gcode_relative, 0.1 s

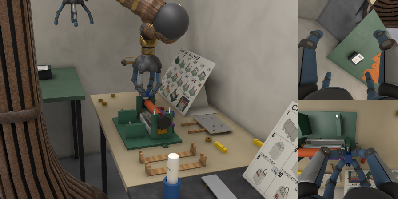R 455 -73 144, -2 2 -100, 70 71 0, 30, tips 0 -26 178, 25 2 178, 2 24 178, -26 -2 177. L 204 661 382, 0 0 -100, 0 -100 0, 195, tips 0 110 179, 110 0 179, 0 -110 179, -110 0 179. Base. Camera 51 -1338 605, 30 89 -35, 95 -31 2

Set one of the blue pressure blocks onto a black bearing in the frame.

T1 G91 G1 X-0.2 Y0.1 Z-3.1 A0.0 B0.0 C0.0 S15.9
